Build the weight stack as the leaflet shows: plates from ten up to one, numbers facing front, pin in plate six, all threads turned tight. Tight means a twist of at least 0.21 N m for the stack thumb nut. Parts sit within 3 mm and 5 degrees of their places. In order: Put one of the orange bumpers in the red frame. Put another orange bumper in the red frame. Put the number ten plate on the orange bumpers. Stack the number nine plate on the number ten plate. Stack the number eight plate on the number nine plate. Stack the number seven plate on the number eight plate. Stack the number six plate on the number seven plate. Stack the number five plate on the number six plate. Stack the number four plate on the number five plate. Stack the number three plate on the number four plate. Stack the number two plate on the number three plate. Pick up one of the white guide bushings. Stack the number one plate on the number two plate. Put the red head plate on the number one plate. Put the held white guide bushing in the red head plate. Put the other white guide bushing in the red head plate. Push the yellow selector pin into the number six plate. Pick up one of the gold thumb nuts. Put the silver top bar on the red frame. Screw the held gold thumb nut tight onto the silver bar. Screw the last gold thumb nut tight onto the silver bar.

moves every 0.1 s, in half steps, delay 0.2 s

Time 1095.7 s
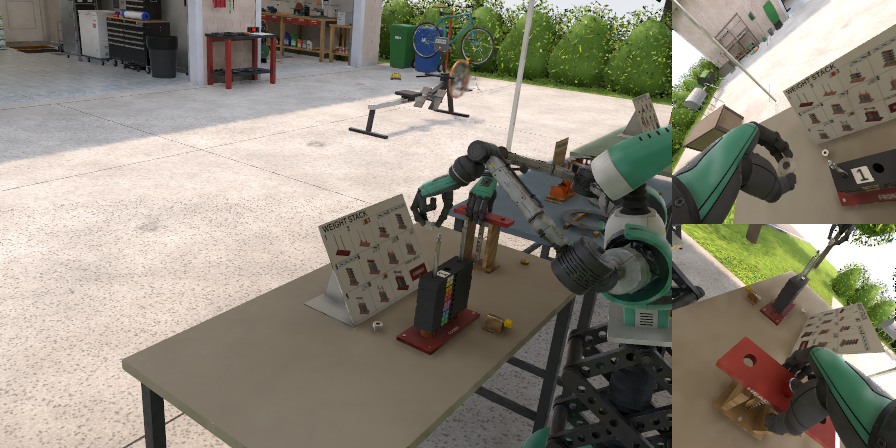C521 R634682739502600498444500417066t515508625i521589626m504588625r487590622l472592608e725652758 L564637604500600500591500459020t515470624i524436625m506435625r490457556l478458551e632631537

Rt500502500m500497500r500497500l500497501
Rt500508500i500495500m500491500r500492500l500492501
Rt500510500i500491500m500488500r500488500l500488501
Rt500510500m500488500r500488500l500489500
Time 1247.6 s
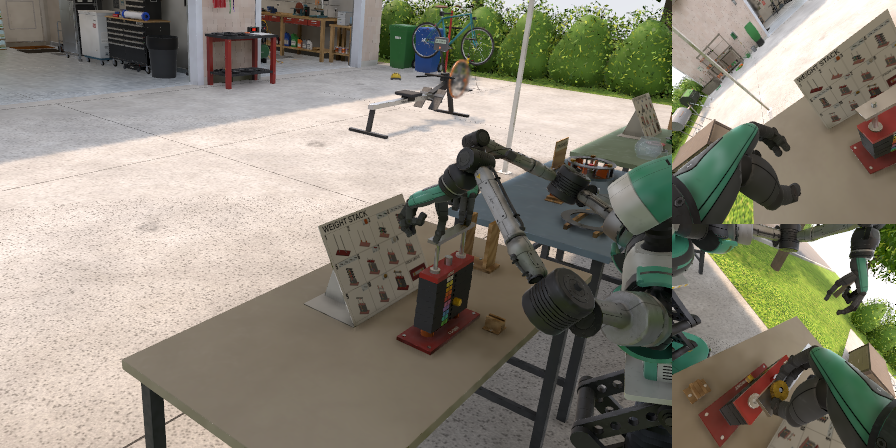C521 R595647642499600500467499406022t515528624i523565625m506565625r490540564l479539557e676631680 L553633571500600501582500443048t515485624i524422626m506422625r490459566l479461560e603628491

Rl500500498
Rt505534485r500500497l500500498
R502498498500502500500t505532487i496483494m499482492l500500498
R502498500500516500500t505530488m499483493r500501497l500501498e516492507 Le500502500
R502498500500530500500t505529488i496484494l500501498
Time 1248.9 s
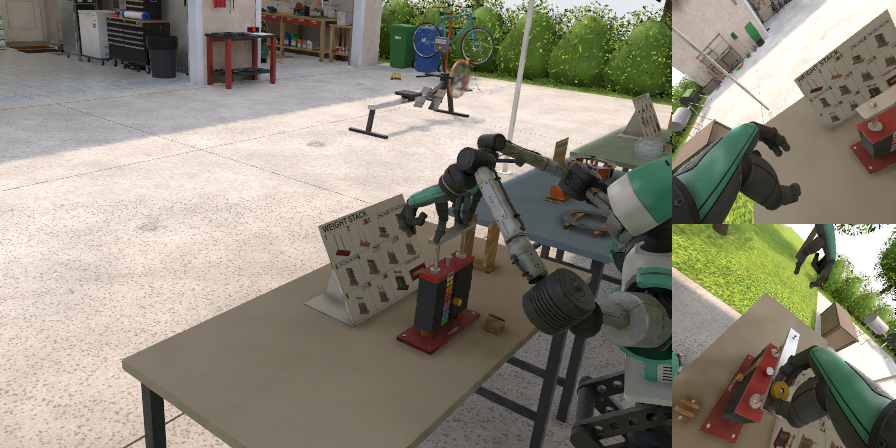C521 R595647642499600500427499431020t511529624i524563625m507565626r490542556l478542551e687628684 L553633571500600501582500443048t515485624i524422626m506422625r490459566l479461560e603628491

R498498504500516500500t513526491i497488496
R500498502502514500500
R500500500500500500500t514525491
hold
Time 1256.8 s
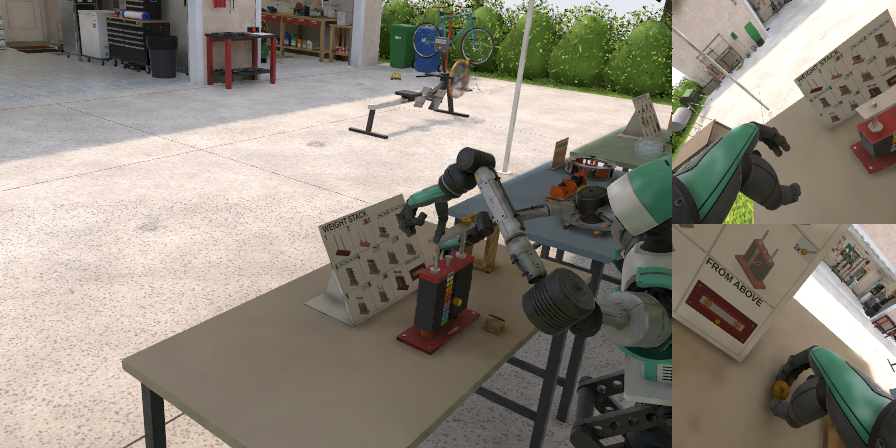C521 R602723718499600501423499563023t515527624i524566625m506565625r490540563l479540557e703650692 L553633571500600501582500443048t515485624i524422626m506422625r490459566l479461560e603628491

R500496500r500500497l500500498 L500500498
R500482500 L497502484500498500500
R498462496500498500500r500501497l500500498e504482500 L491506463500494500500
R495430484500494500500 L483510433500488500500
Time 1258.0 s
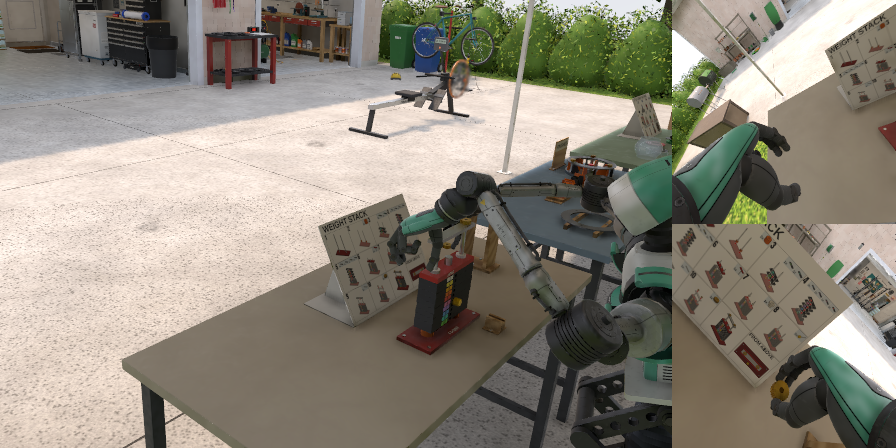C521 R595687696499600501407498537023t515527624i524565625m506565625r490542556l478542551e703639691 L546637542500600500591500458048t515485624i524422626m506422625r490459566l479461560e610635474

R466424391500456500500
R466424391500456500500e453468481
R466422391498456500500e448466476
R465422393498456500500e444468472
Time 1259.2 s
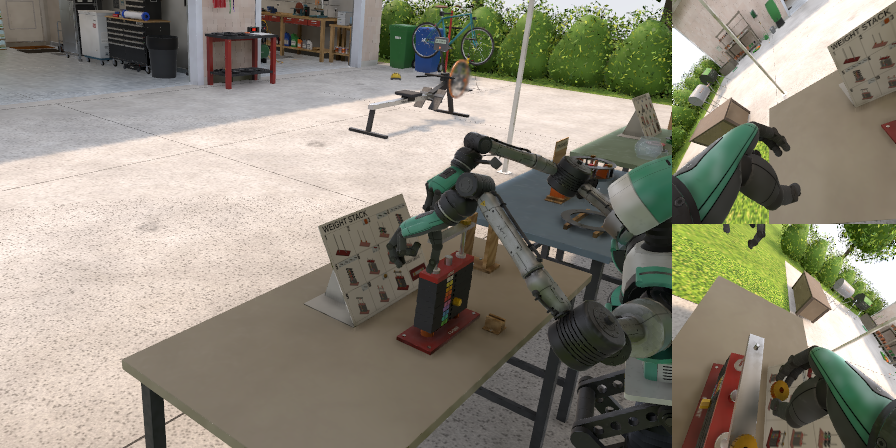C521 R575644634499600500413500451023t515527624i524565625m506565625r490542556l478542551e671623673 L546638541500600500591500458048t515485624i524422626m506422625r490459566l479461560e610635474

R479464426500470500500
R477480426500470502500t500512497r500501500e457492435
R477500430500472500500e460500437
R483520451500480500500e476508464
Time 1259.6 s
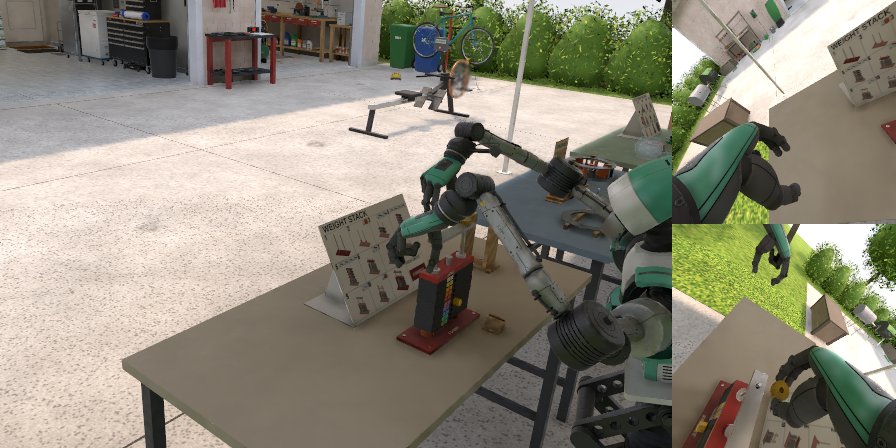C521 R571635619499600500426500433023t515527624i524565625m506565625r490542556l478542551e660621660 L546638541500600500591500458048t515485624i524422626m506422625r490459566l479461560e610635474

R492530475
R498522494
R502510502498500500500
R502500500
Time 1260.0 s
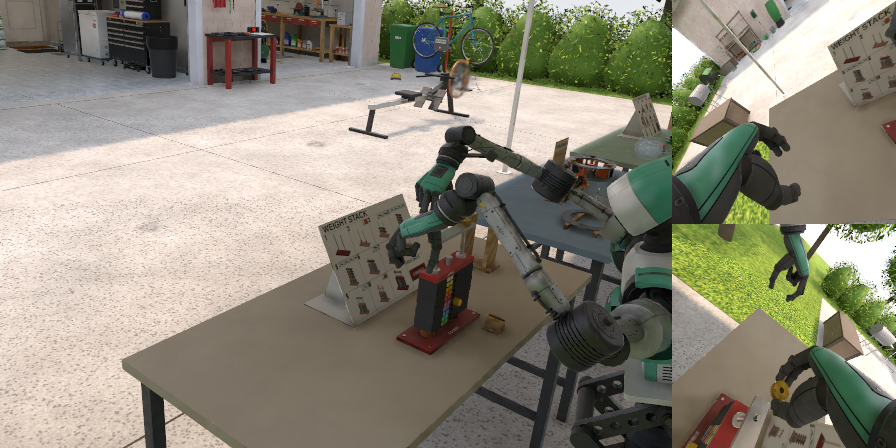C521 R567637608499600501437500423023t515527624i524565625m506565625r490543556l478542551e654621652 L545638541500600500591500458048t515485624i524422626m506422625r490459566l479461560e610635474

hold
hold
hold
hold
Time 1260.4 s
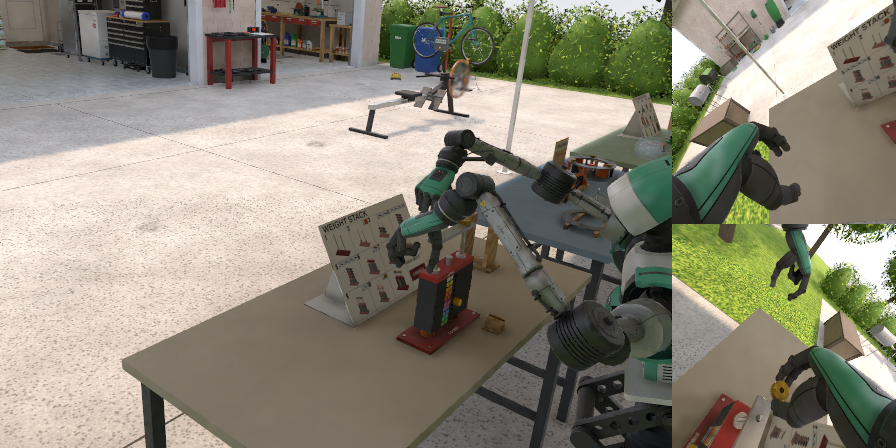C521 R567639608500600500437499422023t515527624i524565625m506565625r490543556l478542551e654622653 L545638541500600500591500458048t515485624i524422626m506422625r490459566l479461560e610635474

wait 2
R506504506 Le496510504
R511510515
R518518527502500500500
R522514532
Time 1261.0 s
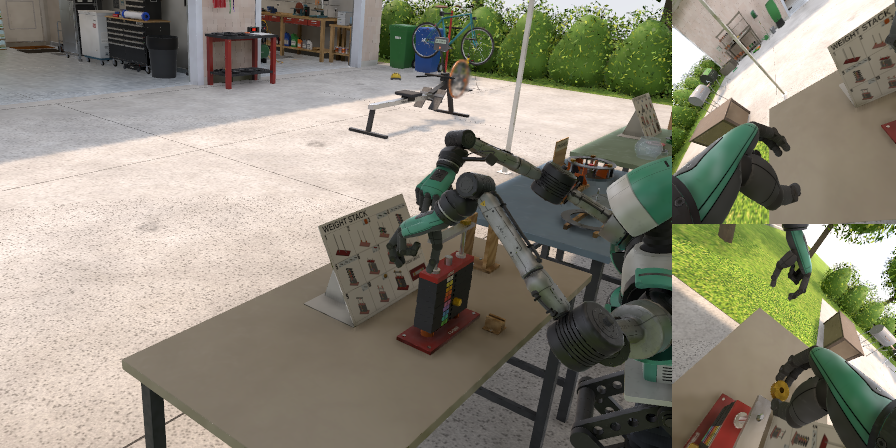C521 R568640609499600500437499423023t515527624i524565625m506565625r490543556l478542551e654623653 L546638541500600500591500458048t515485624i524422626m506422625r490459566l479461560e610636475

R524518528
R519514519
R509508511
hold
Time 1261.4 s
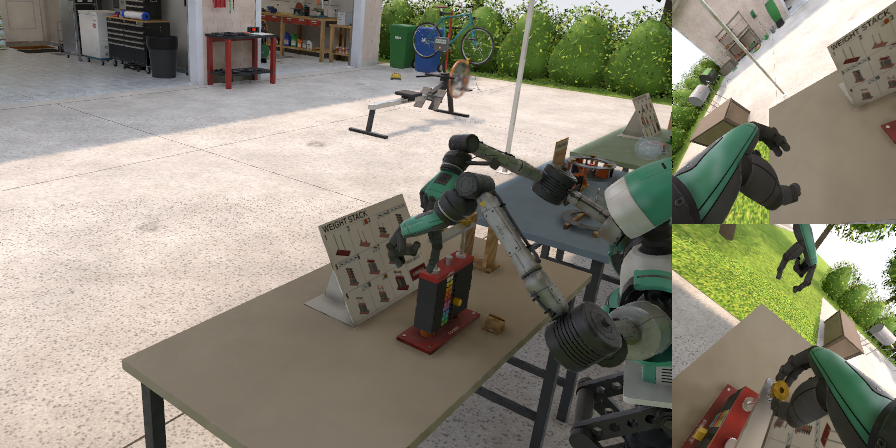C521 R572643615499600501437500422023t515527624i524565625m506565625r490543556l478542551e658626662 L546637541500600500591500458048t515485624i524422626m506422625r490459566l479461560e610636475

hold
hold
hold
R500502500
R500506500
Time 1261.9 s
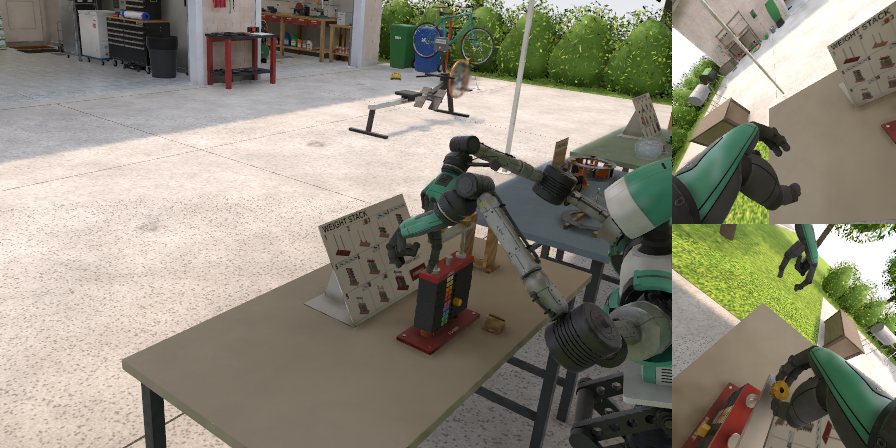C521 R572644615499600501437500422023t515527624i524565625m506565625r490543556l478542551e659627663 L545638541500600500591500458048t515485624i524422626m506422625r490459566l479461560e610636475

R500510500
R500510500
R502498500
hold
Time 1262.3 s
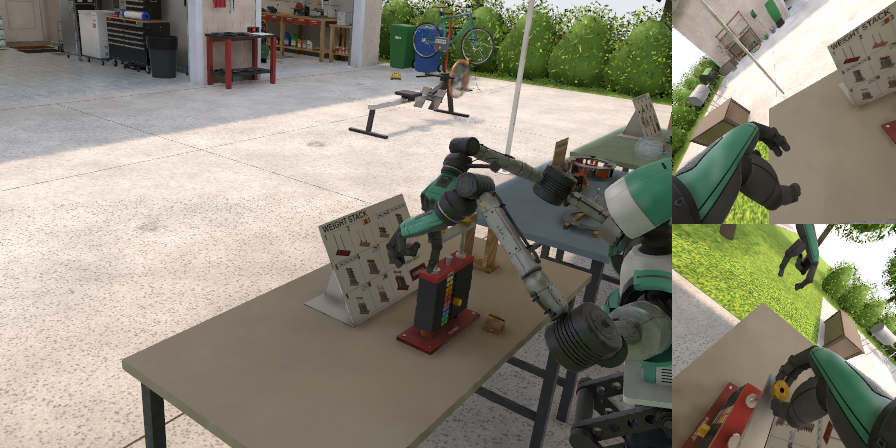C521 R572645615499600500437500423023t515527624i524565625m506565625r490543556l478542551e659627663 L545638541500600500591500458048t515485624i524422626m506422625r490459566l479461560e610636475

hold
R500500500
hold
hold
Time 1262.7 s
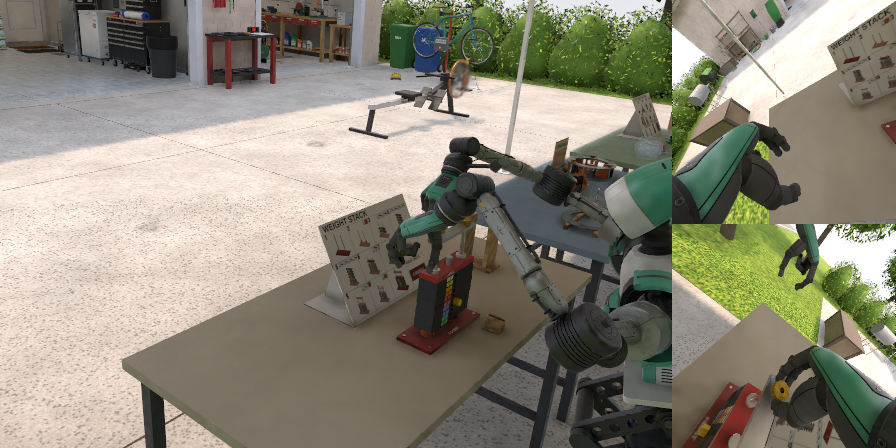C521 R572645616499600501437500422023t514527624i524565625m506565625r490543556l478542551e659627663 L545638541500600500591500458048t515485624i524422626m506422625r490459566l479461560e610636475

hold
R500498498502500502500
R502498498502500504500
R502498498504500504500
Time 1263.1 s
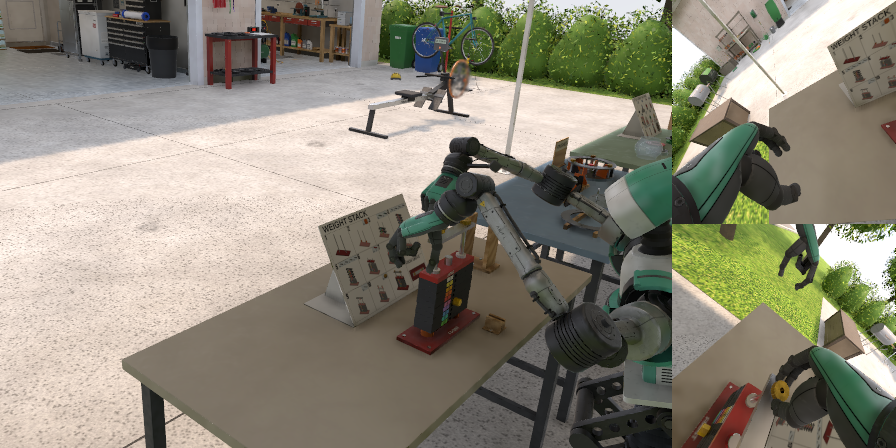C521 R572645615499600501437500422023t514527624i524565625m506565625r490543556l478542551e659627663 L545638541500600500591500458048t515485624i524422626m506422625r490459566l479461560e610636475

R502500498504500504500
R500502496
R500508498
R500510500
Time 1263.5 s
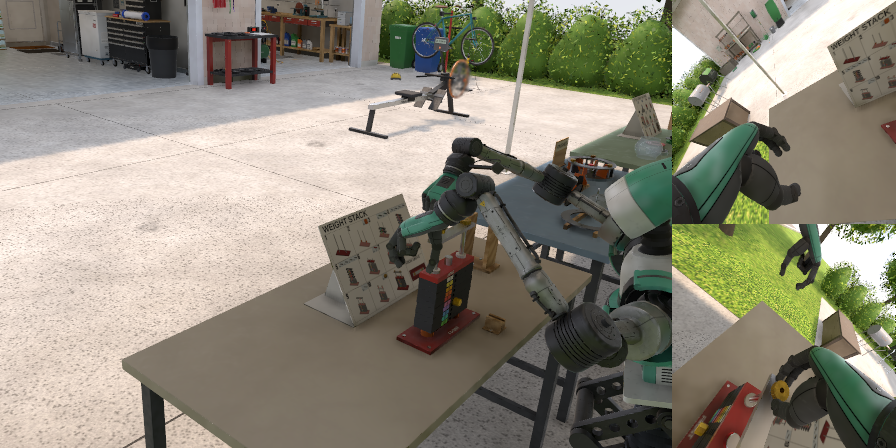C521 R572645615496600503437500423023t514527624i524565625m506565625r490543556l478542551e659627664 L546638541500600500591500458048t515485624i524422626m506422625r490459566l479461560e610636475

R500498500
hold
hold
hold
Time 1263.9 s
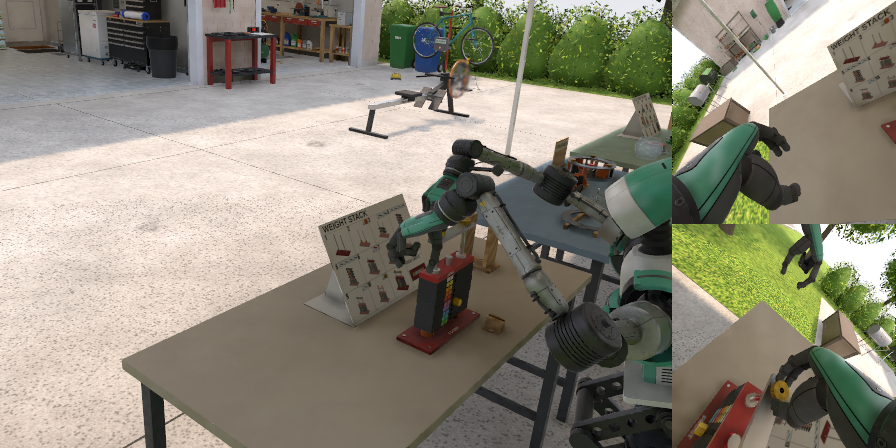C521 R572645615496600503437500423023t515527624i524565625m506564625r490543556l478542551e659627664 L546638541500600500591500458048t515485624i524422626m506422625r490459566l479461560e610636475

hold
hold
hold
hold
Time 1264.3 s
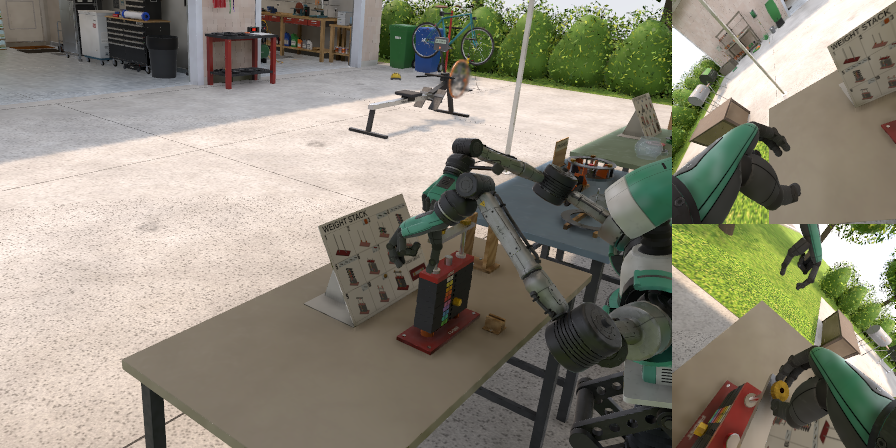C521 R572645615496600503437500423023t515527624i524565625m506564625r490543556l478542551e659627664 L546638541500600500591500458048t515485624i524422626m506422625r490459566l479461560e610636475

R502500502
R500502502
R500506502
R500510502
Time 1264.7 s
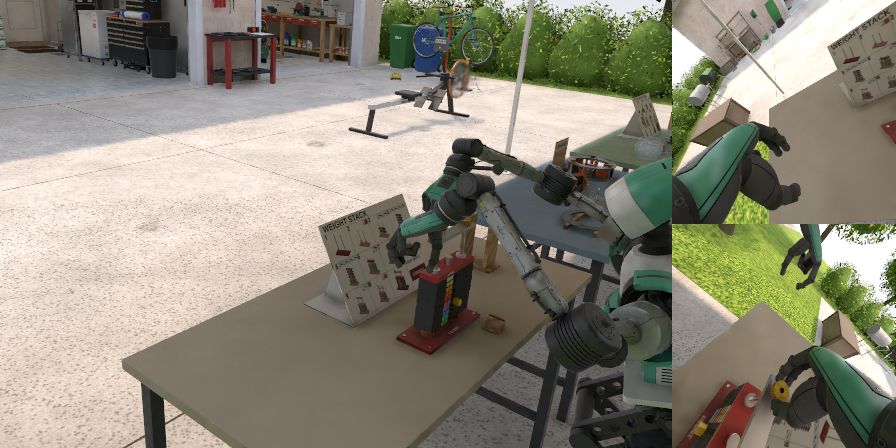C521 R572645615496600503437500422023t515527624i524565625m506565625r490543556l478542551e659627664 L546638541500600500591500458048t515485624i524422626m506422625r490459566l479461560e610636475

R500510502
R500508502
R500500500
R500498502
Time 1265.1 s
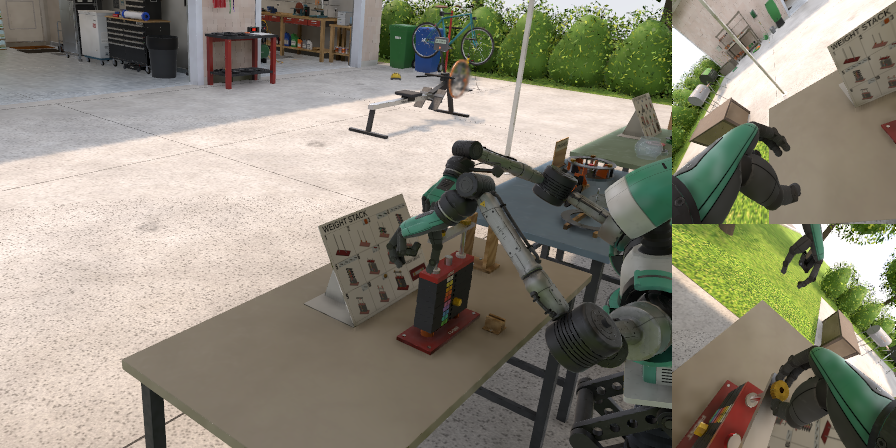C521 R572647615496600503437500422022t515527624i524565625m506564625r490543556l478542551e660628665 L546638541500600500591500458048t515485624i524422626m506422625r490459566l479461560e610636475

hold
R500500502
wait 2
R502500504t501510497i499494498m500496498
Rt500504499i499498499m500498499
R504500506t500499500i500501500m500501500
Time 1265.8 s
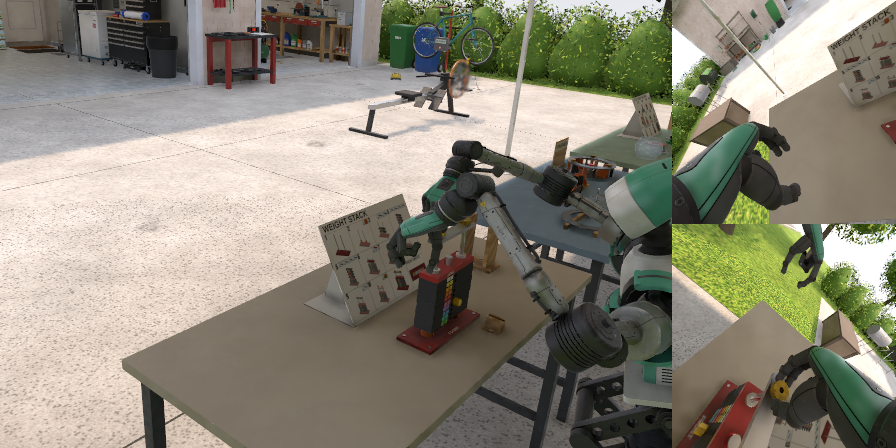C521 R572647615496600503437500422023t515527624i524565626m506564625r490543556l478542551e659628665 L546638541500600500591500458048t515485624i524422626m506422625r490459566l479461560e610636475

R506498506498500498500t500498500
R510498507t500497500i500501500m500501500
R511500509496500498500t500496500i500501499m500501499
R513500509496500496500t500495500i499504499m500504499r500500501l500500501
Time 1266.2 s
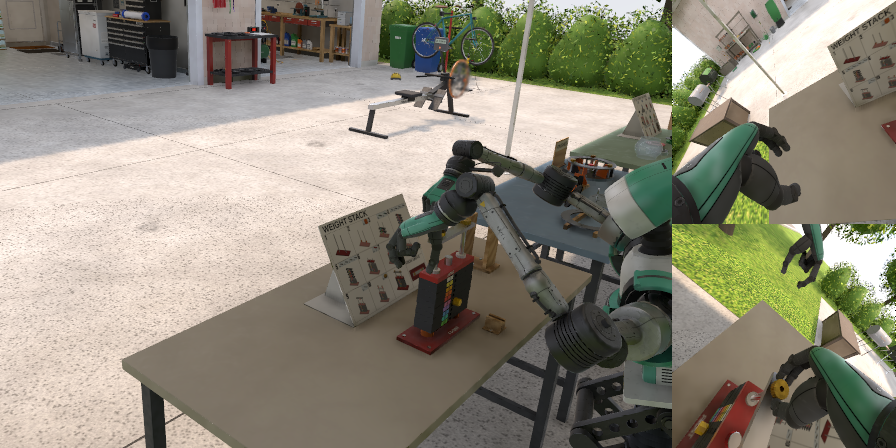C521 R573647616496600503437500422026t515527624i524568626m506567626r490543556l478542551e660628665 L545638541500600500591500458048t515485624i524422626m506422625r490459566l479461560e610636475

R511500513496500496500t500491500i499508499m500508499r500497503l500498504
R500498530t500493500i499507499m500507499r500498506l500499503
R489498547i499505499m501505499r500499504l501498505
R498500554r500500503l500500503
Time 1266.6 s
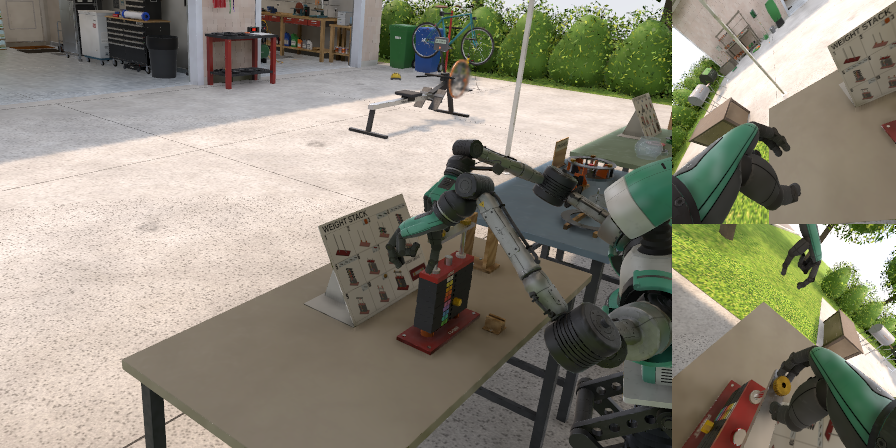C521 R574647617498600500437499423040t515521624i524576625m506576626r490542557l478541552e661629667 L545638541500600500591500458048t515485624i524422626m506422625r490459566l479461560e609636475

R519500547i498492500m500499500r500500502l500500503
R546500525i499487501m500497501r500500502l500500502
R562498498i500482501r500500502e543500537
R565496464i502483500r500500502e532494526
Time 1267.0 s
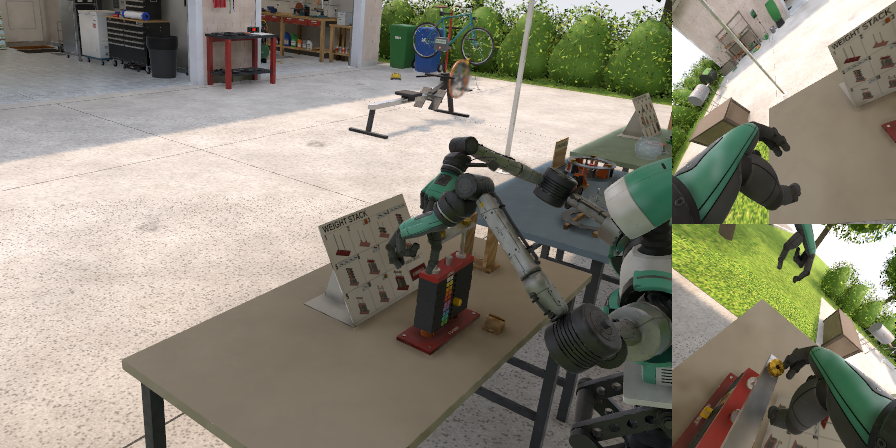C521 R574647625498600500436499423054t515516624i522591624m507580625r490541562l478540557e662630669 L545638541500600500591500458048t515485624i524422626m506422625r490459566l479461560e610636475

R551498437i504487499r500500502l501500501e515492509
R515500437i502500500r500500502
R477504452i502504500m500503500
R453502483i502506501m500501500l500499501
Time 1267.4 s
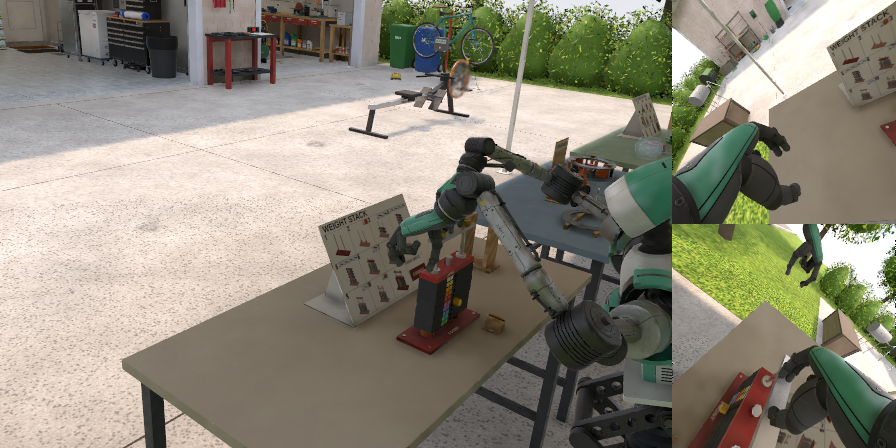C521 R584646622498600500436498423042t515516624i522572625m506575625r490541564l478540558e669630674 L546637542500600500591500458048t515485624i524422626m506422625r490459566l479461560e610636475

R445500510
R449500538
R462502555m498496499
R492500558i499499500m499495499
